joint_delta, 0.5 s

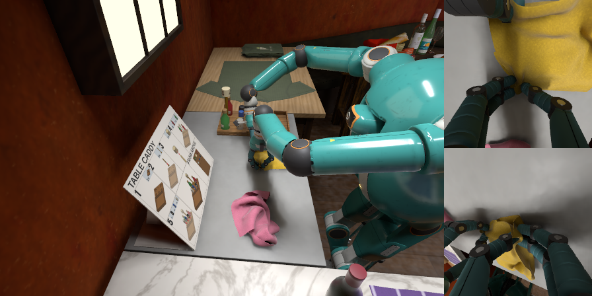R joints 77 63 -78 90 113 -63 125, 468 -176 26, -16 44 -88, -8 -90 -44, 0, tips 0 -6 145, 12 7 145, -12 5 146. L joints 90 18 -77 77 -102 82 -101, 448 -74 17, 0 -1 -100, -100 -1 0, 7, tips 0 13 145, 12 -12 147, -12 -11 147. Torso joints 463. Base. Camera 484 719 711, 11 -78 -61, -99 -11 -4

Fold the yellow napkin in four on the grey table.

R501500500500500499500500t500513493i500493497m500489495 L497501496509496499509493t500497501i500507500m500506500
